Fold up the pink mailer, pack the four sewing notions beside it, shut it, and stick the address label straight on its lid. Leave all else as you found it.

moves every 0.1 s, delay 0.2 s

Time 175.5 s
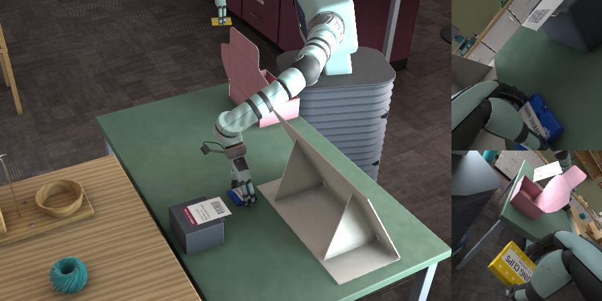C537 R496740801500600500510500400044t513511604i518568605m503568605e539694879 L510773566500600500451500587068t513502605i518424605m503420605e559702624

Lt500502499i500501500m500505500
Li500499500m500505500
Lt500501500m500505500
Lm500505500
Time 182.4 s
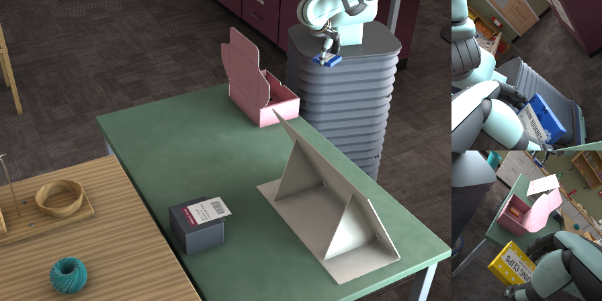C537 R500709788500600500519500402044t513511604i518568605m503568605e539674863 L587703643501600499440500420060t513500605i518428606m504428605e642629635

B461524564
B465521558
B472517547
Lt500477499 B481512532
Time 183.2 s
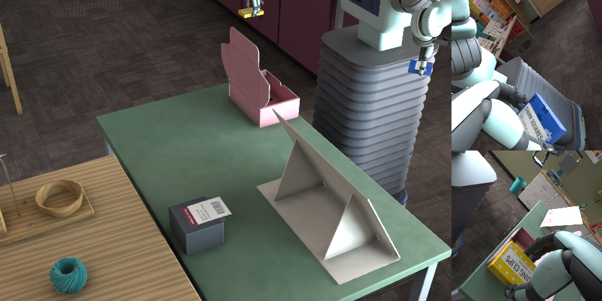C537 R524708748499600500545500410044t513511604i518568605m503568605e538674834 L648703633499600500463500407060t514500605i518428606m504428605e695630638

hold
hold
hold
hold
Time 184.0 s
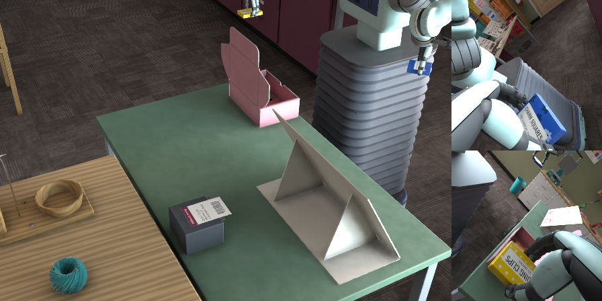C537 R522709748500600500544500410044t513511604i518568605m503568605e537676832 L645704633500600500465500406060t513501604i518428606m504428605e693632635

R505545466 L450519515500486501500
R505545467 L451518517500486501500
R505541471 L451517519500486501500
R504525483 L451518519500486502500
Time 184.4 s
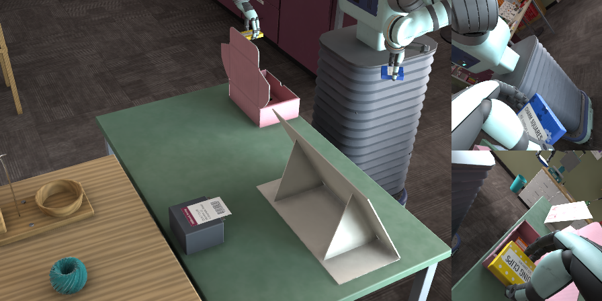C537 R524730733501600501545500410044t513511604i518568605m503568605e533691820 L623713640501600500484500401060t513501604i518428606m504428605e682647620

R503508495 L450518518500486502500
L450518518500485502500
L450518518500485502500t499476499
L450518518500486501500e459529494
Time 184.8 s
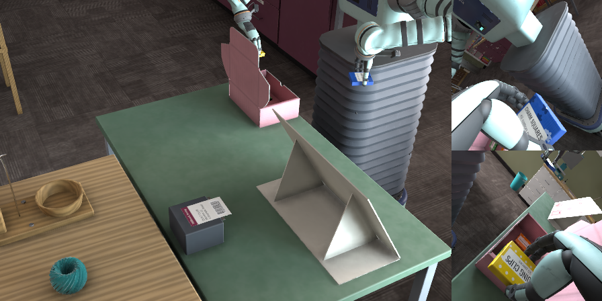C537 R525739726500600500545500410044t513511604i518568605m503568605e533695816 L604720646502600500502500400060t513501604i518428606m504428605e670661613

L450519517500486501500e458526498
L449518517500486502500e458528502
L450518518499486502500
L451519518499486501500
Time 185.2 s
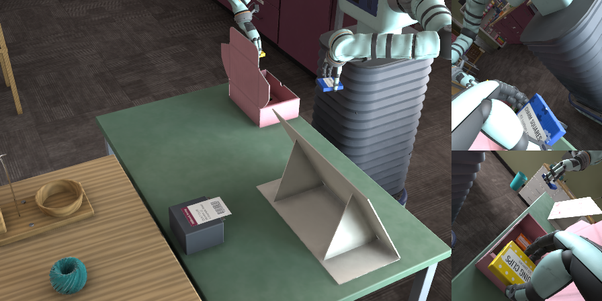C537 R525739726500600500545500410044t513511604i518568605m503568605e533695816 L578730654502600500526500403060t512500604i518428606m504427606e648677611

L454516516500487501500
L472509511500492502500
L491502505t502477500m499510498
hold
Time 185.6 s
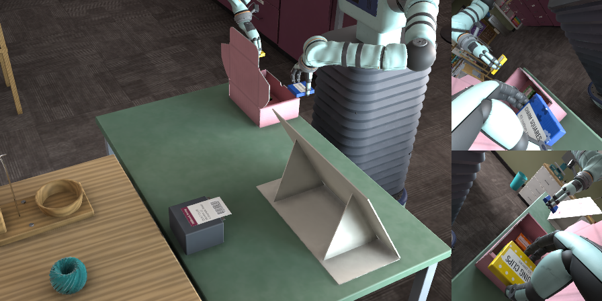C537 R525739726500600500545500410044t513511604i518568605m503568605e533695816 L560738660502600501542500409060t512500604i518428606m504427606e634685614

hold
hold
L501499500
R502501490 L505498494500499500500
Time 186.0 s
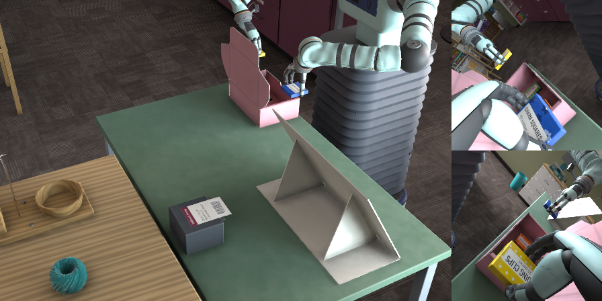C537 R525739726500600500545500410044t513511604i518568605m503568605e533695816 L557738662500600500544500410060t513501604i518428606m503428605e633686615

R507504471 L514496482
R511507457 L521495474
R512509453500500500500 L523495471
R511517460 L518496478
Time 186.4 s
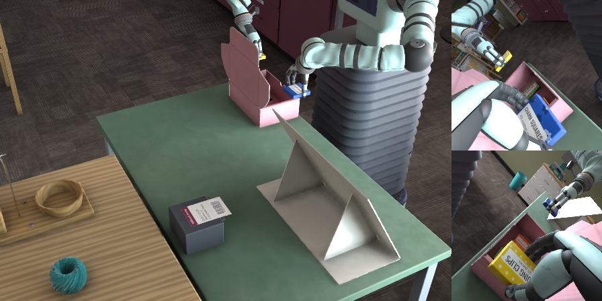C537 R526741718500600500545500411044t513511604i518568605m503568605e531698806 L561738656500600500545500411060t513501604i518428606m503428605e640684613

R508530473 L508497491
R504540486
R501545496
R501541501
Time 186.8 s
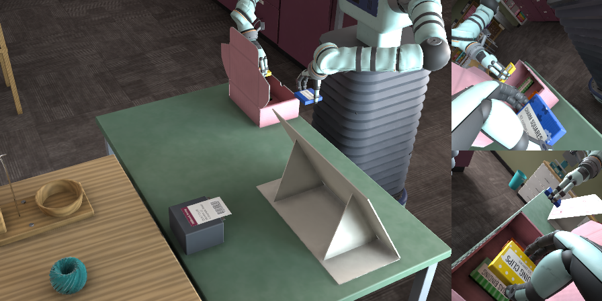C537 R530751702501600501545500411044t513511604i518568605m503568605e533706793 L567737648500600501545501411060t513501604i518428606m503428605e645682611

R502531502
R501518501 Lt500476500m501509499
R501507501
hold
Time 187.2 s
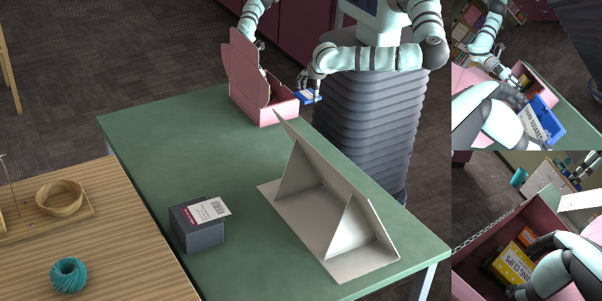C537 R530768702501600500545500411044t513511604i518568605m503568605e537713791 L566737649500600500545500411060t513501604i518428606m503428605e645682611

hold
hold
hold
hold
L501499502
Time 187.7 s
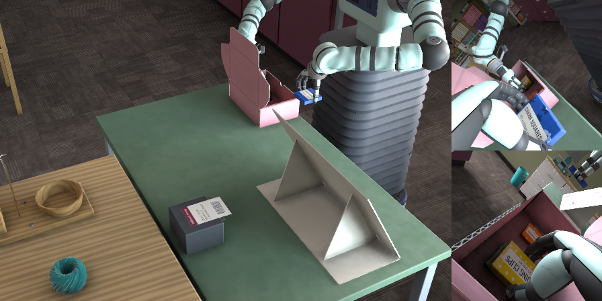C537 R530769702500600500545500411044t513511604i518568605m503568605e537714791 L566737649500600500545500411060t512501605i518428606m504428605e645682611

R500497501
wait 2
R501499501
Rt502518497i499490499m500494499
Rt500506500i500497500m500498500
Rt500499500i500501500m500501500
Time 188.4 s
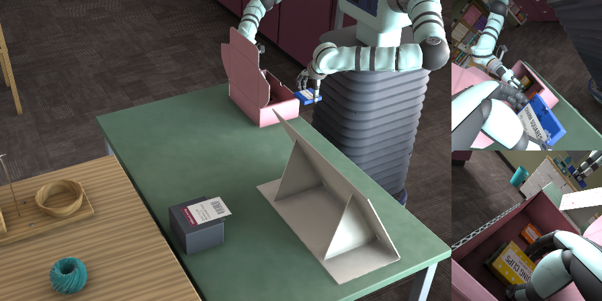C537 R530769702500600500545500411044t513511604i518568605m503568605e537713791 L566737649500600500545500411060t512501605i518428606m504428605e645682611

Rm500501500
Rt500499500i500502500m500502500
Rt500498500i500502500m500502500
Rt500494500i500506500m500505500
Rt500494500m500505500
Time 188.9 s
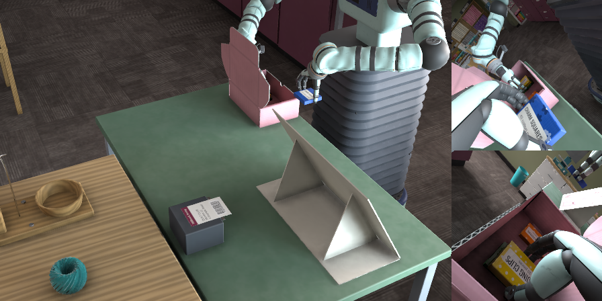C537 R530769702500600500545500411049t513509605i518571605m503571605e537714791 L566737649500600500545500411060t512501605i518428606m504428605e645682611

Ri500503500m500503500
Rt500499500
hold
hold
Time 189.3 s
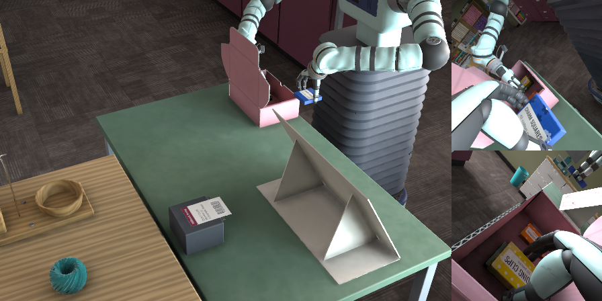C537 R530769702500600500545500411060t513503605i518575605m503575605e537714791 L566737649500600500545500411060t512501605i518428606m504428605e645682611

R501473501 L486501519
R500448502 L472505537
R498443509 L467506544
R496447518 L466506544
R492462534 L467506544
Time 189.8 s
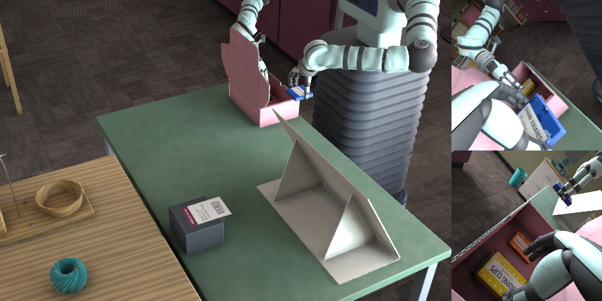C537 R530755703500600500545500410059t513503605i518575605m503575605e534708793 L559739659500600501545500411060t512501605i518428606m504428606e637685613

R488477549 L469509542
R487486557 L474520535
R486489558 L481533526
R486490557 L490544514
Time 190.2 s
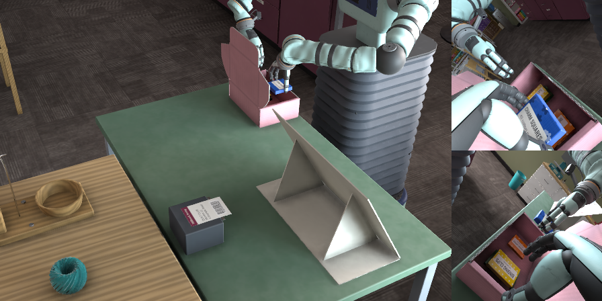C537 R525741719499600500544500410059t513503605i518575605m503575605e531698807 L544744677501600501545500411060t512501605i518428606m504428606e619691621

R487491553 L498548504
R493494533 L502540500
R499497511 L502527499
L502513499
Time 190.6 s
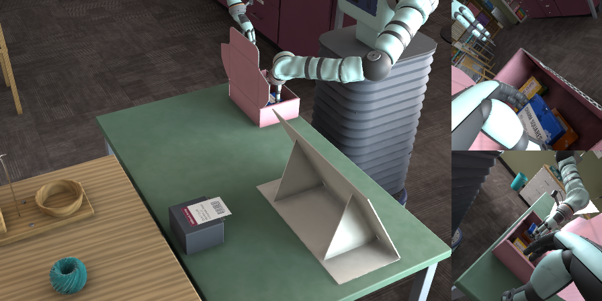C537 R519737742500600499544499410059t513503605i518575605m503575605e536692827 L540763682501600500545500411060t512501605i518428606m504428606e612701630

L501503499
hold
hold
Lt502477499m500509498
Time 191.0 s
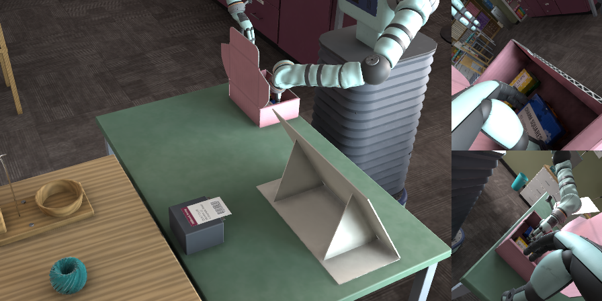C537 R519737743500600500545500410059t513503605i518575605m503575605e537691829 L540769682500600500545500411060t512501605i518428606m504428606e613706632

hold
hold
L502499499
hold
R502498499
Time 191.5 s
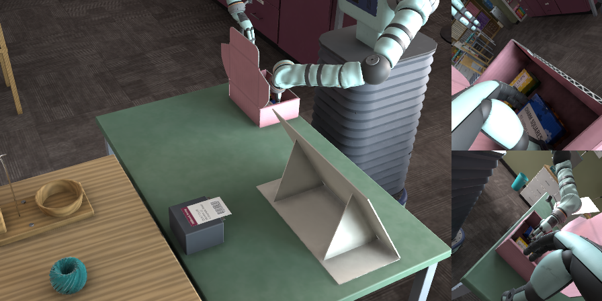C537 R519737743500600500545500410059t513503605i518575605m503575605e537691829 L540768682500600500545500411060t513501604i518428606m503428605e613706632

L501498500
hold
R501499500 Lt500488501i500507500m500505500
Lt499500500i500501500m500501500
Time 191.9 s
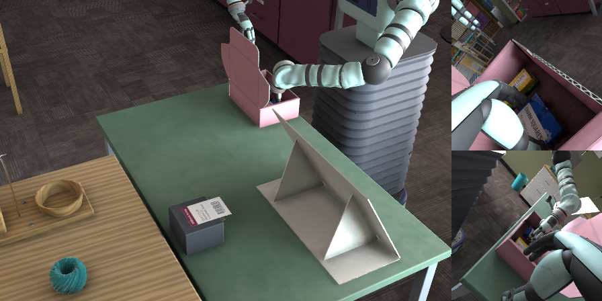C537 R519737743500600500545500410059t513503605i518575605m503575605e537691829 L540769682500600500545500411060t513501604i518428606m503428605e613706632

Lt500501500i500499500m500499500
Lt500501500i500498500m500498500
Lt500501500i500498500m500498500
Lt500502500i500497500m500497500
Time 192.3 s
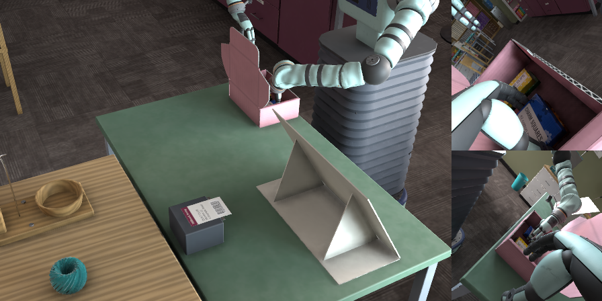C537 R519737743500600500545500411059t513503605i518575605m503575605e537691828 L540769682500600500545500411065t513503604i518426606m503426605e613706632

Lt500505500i500491500m500491500
Lt500504500i500491500m500491500
Lt500500501
hold
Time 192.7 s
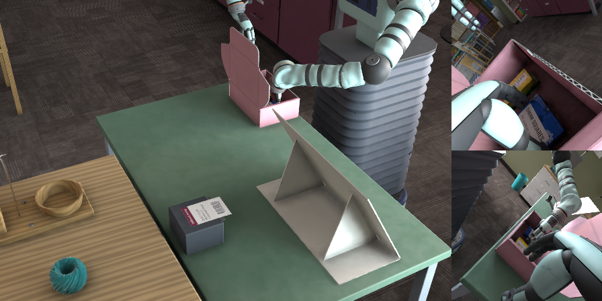C537 R519737743500600500545500411059t513503605i518575605m503575605e537691828 L540769682500600500545500411075t513507604i518420606m503420606e613706632

hold
Lt500499500
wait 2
R494493496495491504500t500506500i500494500m500494500 L501475500
R487487491490483507500t500511500i500488500m500489500 L502452499
R485485490489480508500t500512500i500488500m500488500 L503445496500502501500
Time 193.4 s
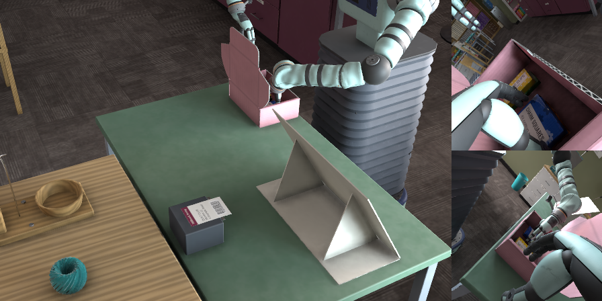C537 R519737743499600499546499411059t513504605i518575605m503575605e537691828 L540767682500600500545500411077t513505604i518416606m503416605e613706632

R485486490489480508500t500501500i500499500m500499500 L506447492500505502500t500497500i500502500m500502500
R484486489489480509500t500506499i500496499m500498499 L513456480500510506500t500491500i500508500m500508500
R484486489489480509500t499500500i500497500m500497500 L520467468500516510500t500488500i500511500m500512500
R485486489489480508500t500504500i500495500m500495500 L523475461501519512500t500489500i500510500m500512500
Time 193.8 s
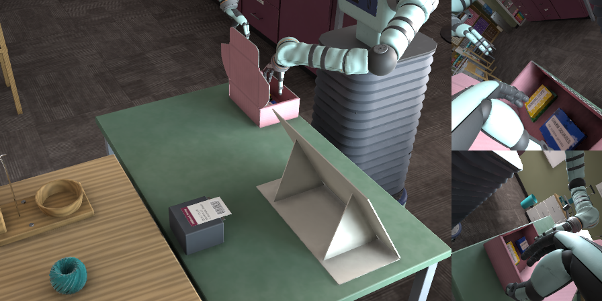C537 R511731738491598480571492430040t513513605i518566605m503566605e535694823 L542745679497600500540501408074t513504605i518418606m503417605e614694625

R485485489489480509500t500503500i500499500m500499500 L522480459501520513500t500489500i500510500m500512500
R484486490489481509500t501513498i500493499m500497499 L516481462500520514500t500488500i500511500m500512500
R484487490489481508500t500501500i500499500m500499500 L510482465500520513500i500510500m500505500
R483487490489480508500t500506499i500495500m500496500 L503482468500520513500t500497500i500505500m500505500
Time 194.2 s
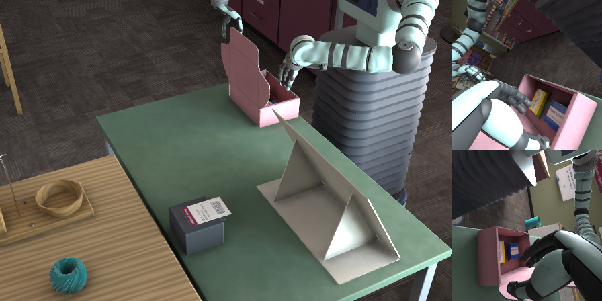C537 R504725732488591460590493457032t513517604i518561605m503562605e532695814 L550735663478597504513507401045t513490605i518431606m503432606e627688617

R484487491490482508500t499496501i500503501m500500501 L496482471500520513500m500501500
R491492495494489506500 L489481474500520513500t500496499i499504499m500503499
Ri500503500m500501500 L484482477500520513500t500498500i500501500m500501500
R501498501 L481482478500520514500t500497499i500503499m500502499
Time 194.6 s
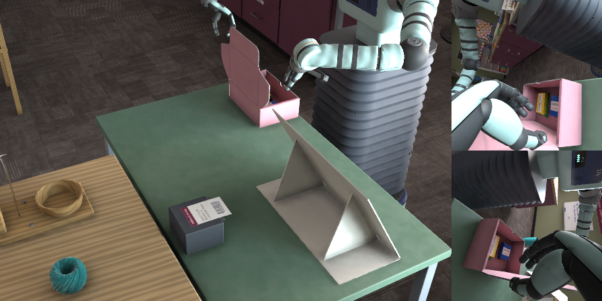C537 R496720727492582443599499486027t513520604i518560606m503560606e528692802 L548726648459590516477506403032t513483605i518439606m503438605e630683615

L481483481499518513500t499500500i500499500m500500501
L489489489499511508500m500500501
L497495497m500499500
hold
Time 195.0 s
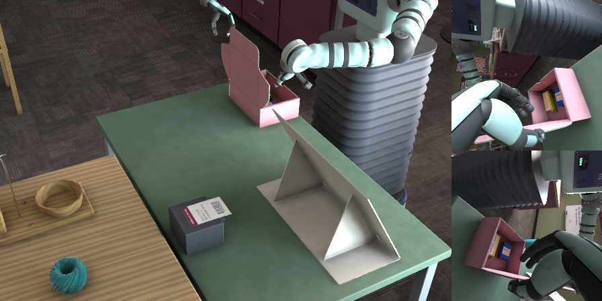C537 R496720727492582443599500486029t513518605i518561605m503560605e528692802 L541720640450582527454501411029t513481604i518441605m503439605e622680617

hold
R503503492 L495503506
R504508484t500502500i500498500m500498500 L488508511t500498500i500502500m500503500
R504510481500501500500t500505499m500499500 L486510513500501500500t501496500m500501500
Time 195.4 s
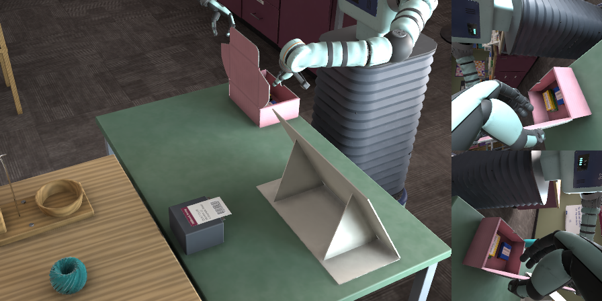C537 R496720727492582443599500486029t513518605i518561605m503560605e528692802 L540720640450582527453500412030t512482604i518440605m503439605e621679618

R505510481t500501500m500499500 L487510514t500499500m500501500
R507509482 L490509516t500496500i500503500m500501500
R509508485 L493508516t500501500i501500500
R507505491 L497505511i500499500
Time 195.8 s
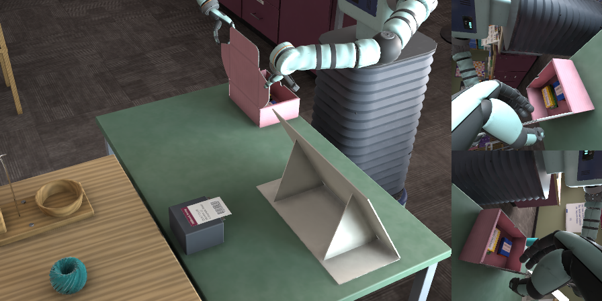C537 R498725718492582444599500485025t513521604i518559605m503559605e529695796 L534725646450582528452500412026t513479604i518442605m503440605e614682622

Li500499500
hold
Rt500503500i500498500m500497500 Lt500498500i500503500m500502500
Rt500505500i500496500m500495500 Lt500496500i500505500m500504500
Rt500505500i500496500m500495500 Lt500496500i500505500m500505500
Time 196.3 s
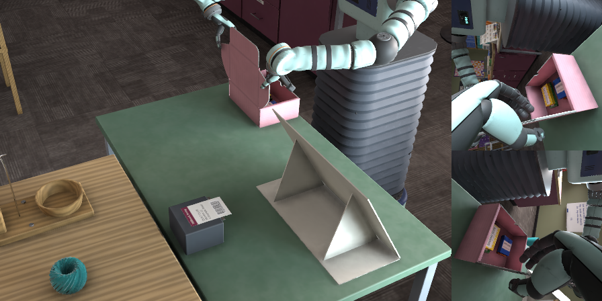C537 R500727715491582443599500485025t512520605i518558605m503558605e529697793 L532727649450582528452500412025t513480604i518442605m503442605e612684623

Rt500505500i500496500m500495500 Lt500496500i500505500m500505500
Rt500505500i500495500m500495500 Lt500496500i500505500m500505500
Rt500505500m500495500 Li500505500m500505500
Rt500505500i500495500m500495500 Lt500496500i500505500m500505500
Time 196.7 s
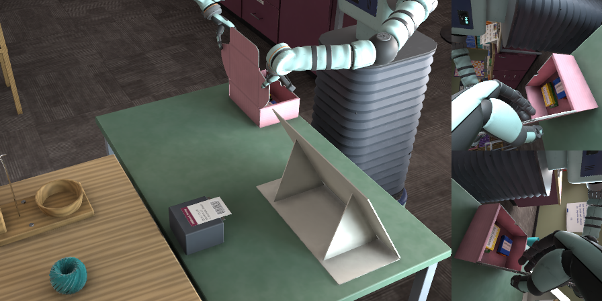C537 R500727715491582443599500485015t513526605i518554605m503553605e529697793 L532727649450582528452500412016t513475604i518448605m503447605e612684623

Rt500500499i500495500m500500499 Lt500496500i500505500m500499500
Ri500495500m500500499 Lt500500501i500506500
Rt500499500i500495500 Lt500499500m500501500
Ri500495500 Lt501490496i499506497m500506498
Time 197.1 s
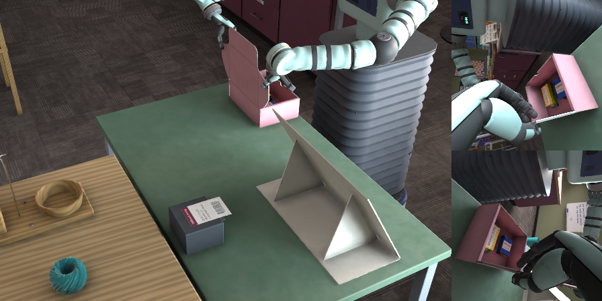C537 R500727715491582443599500485008t513528605i518548605m503551605e529697793 L532727649450582528452500412008t513472605i518454606m503449606e612684623

Rt501505499i500497499m500498500 Lt502478491i499512493m500511496
Rt502518494i499490495m500493498 Lt503473487i499516491m501513495
Rt503525489i498486492m501491496 Li498514493m501512495
Rt503522490m501490495 Lt504476489
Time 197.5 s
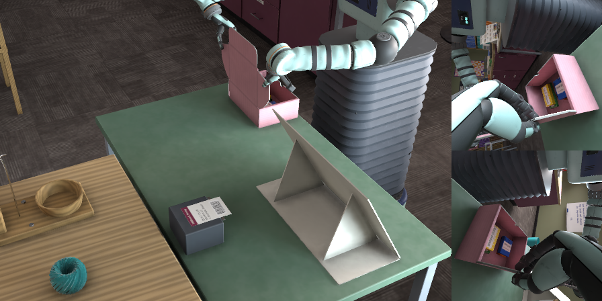C537 R500727715491582443599500485005t513529604i518543605m503550605e529697793 L532727649450582528452500412001t513469603i519459604m503451605e612684623

Ri498488494
Rt503522490i497488494m500490496
Ri497487493
Rt504523489i498486492m500490495
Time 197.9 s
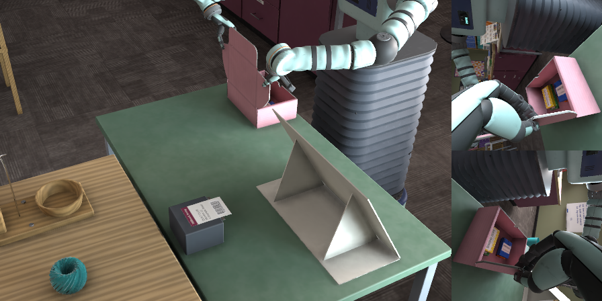C537 R500727715491582443599500485000t512532603i518541604m504549605e529697793 L532727649450582528452500412000t512468603i518459604m504452605e612684623

hold
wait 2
L501498502
hold
hold
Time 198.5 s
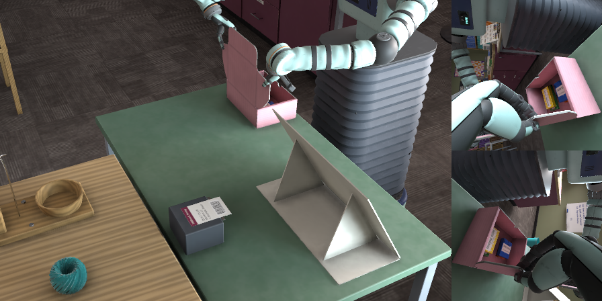C537 R500727715492582443599500485000t512532603i517541604m503548605e529697793 L532727649450582528452500412000t512468603i518459604m504452605e612684623

hold
R506499501500512500500 L504499504500489500500
R511499502500522500500 L507499508500479500500
R513497502500521500500 L509498509500479501500
R512497500499516500500 L508498509500484501500
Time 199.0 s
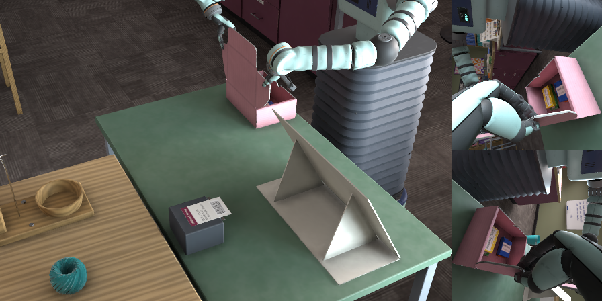C537 R500728715488582445598500478000t512532604i517541604m503548604e530698796 L532728650449582524458500409000t512468604i518459604m504452605e615685622

R510499499499514500500 L505499508500486500500
R509499498500513500500 L504500508500487500500
R509499497500513500500t505524488i499487494e503501511 L503499509500487500500t505476488m500510494
R510499497499513500500 L504498509501486500500
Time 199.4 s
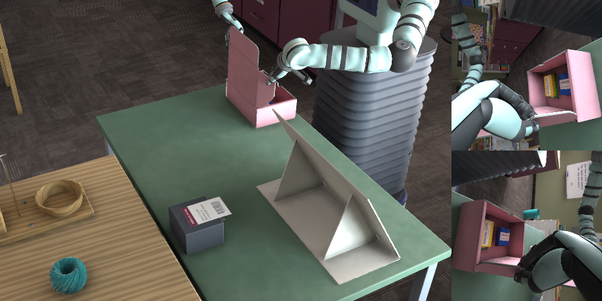C537 R505727715473582450588500452000t512532604i517541604m503547604e533703806 L535727653444582509483500401000t512468604i518459604m504453605e625688618

R511499497500514500500 L504498511500486500500
R513499496500515500500 L504499512500485500500m500508496
R512500495500515500500i499485492m500494497 L504500513500485501500
R511500494500515500500 L503500513500485500500
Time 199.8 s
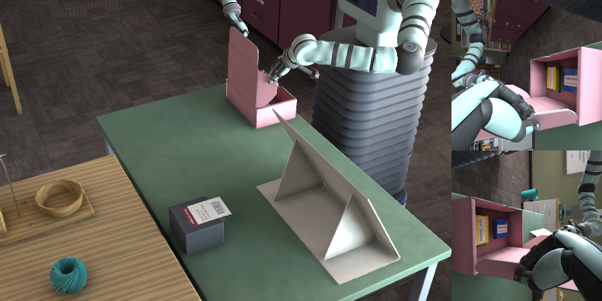C537 R509728714461582458574500433000t513533603i517542605m503545603e535704812 L536728657443582495507499400000t513468603i518459604m504455604e631688616

R511500493500516500500 L501500512500484500500
R510500493500516500500 L500500513500484500500
R509500492500514500500 L499500512500486500500
R508500492499511500500t503523489i499484491m501497498 L499500511500488501500i498515491m500505497
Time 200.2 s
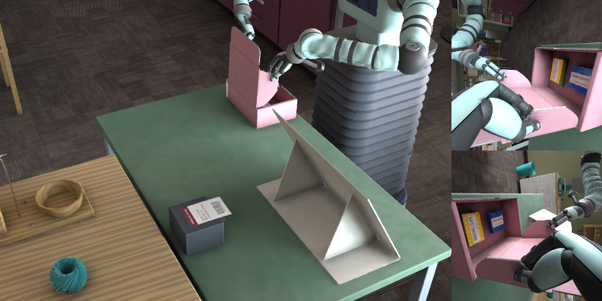C537 R513728712452582468556500417000t513533603i517542605m503544603e536705813 L537728662446582482531500405000t514467603i518458605m504456604e631688615

R510503497499507502500 L504503509499493503500
R512505503498502505500 L510505507498498504500
R513507506497500506500 L512507506497500506500
R513508506497500507500 L512508506496500507500t502478489i498517491m500504498
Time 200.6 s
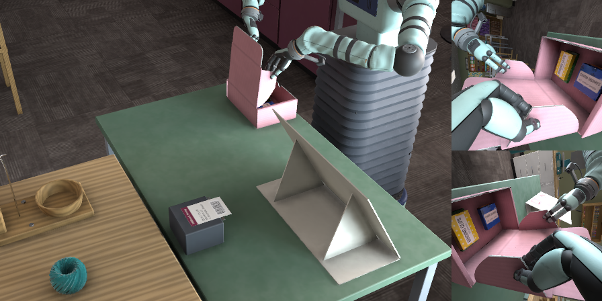C537 R515729710448581474544500410000t514533603i517543605m503543602e536707811 L537729665447581475544500410000t515467603i518457605m504457603e631690616

R512510506497500508500 L512509506496500507500
R512510505497500508500 L511510506496500507500
R511511505497500508500 L511510505496500508500
R510512505497500508500t501522489i498482490m500498500 L510511505496500507500
